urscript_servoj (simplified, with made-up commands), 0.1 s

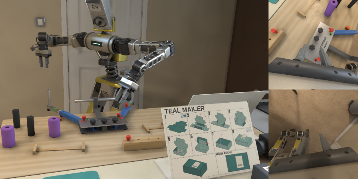R joints 58 74 -48 125 89 -104 33, 340 -310 213, 0 0 -100, 25 -97 0, 43. L joints 72 106 -86 106 104 -42 -22, 385 502 168, 55 -15 -82, -26 -96 0, 43. Torso joints 419. Base. Camera 1439 1546 670, -72 -64 -28, -67 74 4
right: servoj([1.0132, 1.2893, -0.8373, 2.1866, 1.5593, -1.8169, 0.5838])
right: rq_move(156)
left: servoj([1.2499, 1.8452, -1.5058, 1.8454, 1.8164, -0.7348, -0.3900])
left: rq_move(155)
set_torso([0.419])
set_base([0.000, 0.000, 0.0000])

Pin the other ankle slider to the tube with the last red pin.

right: servoj([1.0134, 1.2852, -0.8388, 2.1818, 1.5573, -1.8183, 0.5822])
left: servoj([1.2491, 1.8418, -1.5055, 1.8434, 1.8140, -0.7363, -0.3898])
set_base([0.002, 0.000, 0.0000])
